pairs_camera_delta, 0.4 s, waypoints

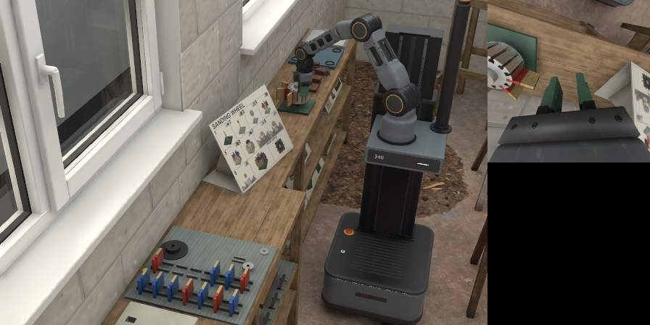R 264 -316 2905, -1 85 53, 13 53 -84, 27. Base. Camera 1437, 0 -85 -53

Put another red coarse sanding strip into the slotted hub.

position x=+0 y=+0 z=+0 | base forward=+25 left=+0 turn_left=+0.0
